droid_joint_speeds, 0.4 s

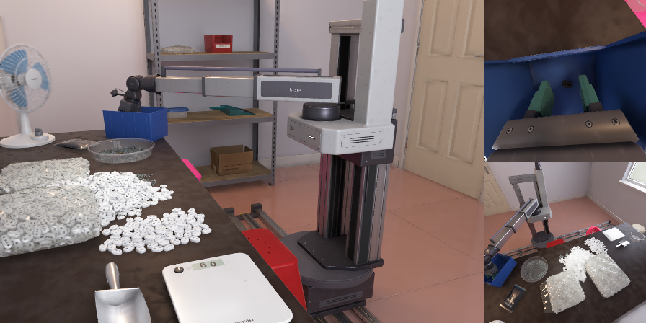R joints 35 195 192 -1 -69 2, 749 -486 783, 29 -21 -93, -60 -80 0, 45. Torso joints 484. Base. Camera 895 1394 1150, -33 -90 -29, -94 35 0

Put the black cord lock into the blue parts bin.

[0.00, -0.001, -0.001, 0.00, 0.01, 0.00, 0.52, 0.101, 0.000, 0.000, 0.000]
